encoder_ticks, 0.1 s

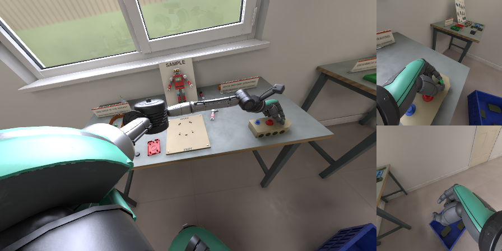R joints 45 99 -36 126 39 -74 145, 526 -469 193, 69 4 -72, 5 -100 0, 16, tips 15 25 124, 15 69 126, 7 43 74, -10 40 66, -21 39 60. L joints 77 36 -75 77 66 -30 63, 690 44 54, 6 -69 -72, -100 -9 0, 2, tips 15 -35 125, 16 -60 126, 7 -45 62, -10 -42 56, -22 -42 51. Torso joints 168. Base. Head 40 34. Camera 164 57 464, 49 53 -69, 63 -76 -14
2555,3171,1644,3477,2490,1211,3699,16,15,25,124,15,69,126,7,43,74,-10,40,66,-21,39,60,2928,2453,1189,2929,2795,1706,2765,2,15,-35,125,16,-60,126,7,-45,62,-10,-42,56,-22,-42,51,168,0,0,2048,2504,2439

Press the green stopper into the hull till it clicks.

2555,3171,1644,3477,2490,1210,3698,16,15,25,124,15,68,126,7,43,74,-10,40,66,-22,39,59,2928,2453,1189,2929,2795,1706,2765,4,15,-34,124,16,-62,125,7,-45,62,-11,-42,56,-21,-42,51,168,0,0,2048,2504,2439
